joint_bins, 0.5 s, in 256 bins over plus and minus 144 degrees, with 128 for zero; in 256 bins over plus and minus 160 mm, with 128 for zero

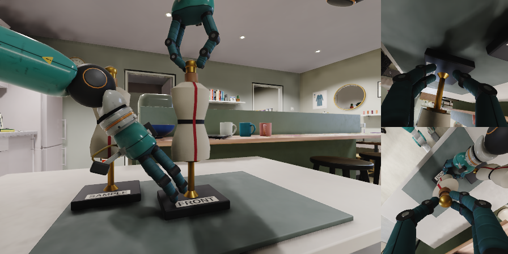R joints 137 61 -71 85 -66 110 -170, 506 -145 304, -1 1 -100, 64 77 0, 19, tips 0 -18 146, 12 17 147, -12 18 147. L joints 119 45 -91 96 -72 41 83, 504 -100 47, 1 -58 -82, 97 20 -13, 31, tips 0 24 145, 12 -24 146, -12 -24 147. Torso joints 374. Base. Head -19 0. Camera 179 -29 169, 95 -33 0, -33 -95 0

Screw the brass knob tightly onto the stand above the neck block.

130 129 125 128 130 126 146 5 128 132 127 128 125 127 128 125 127 128 128 128 128 128 128 128 75 128 128 128 128 128 128 128 128 128 128 128 128 128 128 128
